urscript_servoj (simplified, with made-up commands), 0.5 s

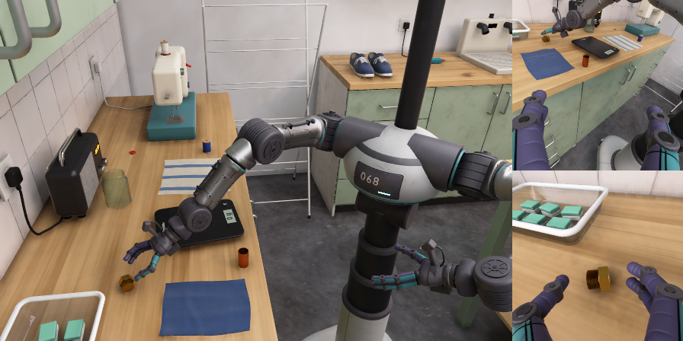R joints 108 10 -11 62 14 14 87, 558 -343 52, 81 -31 -50, -36 -93 0, 50, tips 0 -31 96, 8 31 97, -8 30 97. L joints 127 56 39 102 6 -55 -6, 332 120 162, -4 -93 -36, -99 0 10, 83, tips 0 50 96, 8 -49 97, -8 -49 97. Torso joints 343. Camera 898 252 671, -68 -53 -51, -61 79 0
right: servoj([1.8829, 0.1786, -0.1952, 1.0808, 0.2385, 0.2401, 1.5237])
right: rq_move(100)
right: set_thumb([0.000, -0.031, 0.096])
right: set_index([0.008, 0.031, 0.097])
right: set_middle([-0.008, 0.030, 0.097])
left: servoj([2.2186, 0.9793, 0.6846, 1.7718, 0.0982, -0.9547, -0.0969])
left: rq_move(0)
left: set_thumb([0.000, 0.050, 0.096])
left: set_index([0.008, -0.049, 0.097])
left: set_middle([-0.008, -0.049, 0.097])
set_torso([0.343])

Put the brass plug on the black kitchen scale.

right: servoj([1.8523, 0.1781, -0.1983, 1.0348, 0.2477, 0.2264, 1.5240])
right: rq_move(110)
right: set_thumb([0.000, -0.029, 0.096])
right: set_index([0.008, 0.030, 0.097])
right: set_middle([-0.008, 0.028, 0.097])
